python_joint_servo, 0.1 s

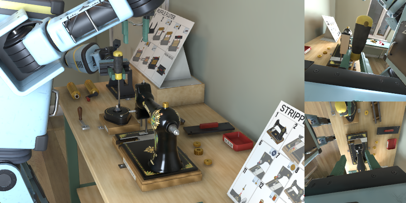R joints 131 28 -93 109 -61 92 -14, 361 -84 373, -1 -1 -100, 100 9 -1, 56. L joints 36 47 -43 118 -53 47 -74, 335 54 210, -9 -99 -7, -100 9 -1, 26. Torso joints 503. Base. Camera -50 -1450 696, 30 89 -35, 95 -32 0
right.servo_j([2.280, 0.484, -1.625, 1.895, -1.072, 1.612, -0.251])
right.gripper.move(0.056)
left.servo_j([0.622, 0.814, -0.752, 2.056, -0.930, 0.820, -1.291])
left.gripper.move(0.026)
torso.move(0.503)
base.move(0.000, 0.000, 0.000)

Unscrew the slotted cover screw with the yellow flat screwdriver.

right.servo_j([2.302, 0.407, -1.657, 1.880, -1.057, 1.553, 0.160])
left.servo_j([0.624, 0.815, -0.751, 2.060, -0.930, 0.819, -1.288])
left.gripper.move(0.001)
